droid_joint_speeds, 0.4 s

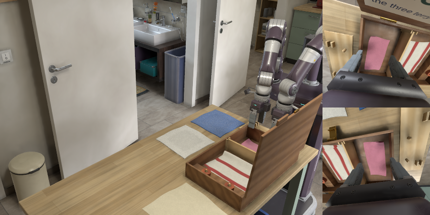R joints -24 23 21 95 -3 36 -64, 452 -26 146, 9 0 -100, -100 0 -9, 77. L joints -16 30 3 111 -3 30 -71, 452 87 142, 10 0 -100, 100 1 10, 77. Torso joints 771. Base. Camera 1715 618 953, -61 -63 -47, -72 70 0

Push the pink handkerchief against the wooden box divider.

[0.03, 0.18, 0.04, -0.10, 0.04, -0.08, -0.04, 0.24, 0.00, 0.20, 0.05, -0.13, 0.02, -0.06, -0.04, 0.22, 0.000, 0.000, 0.000, 0.000]
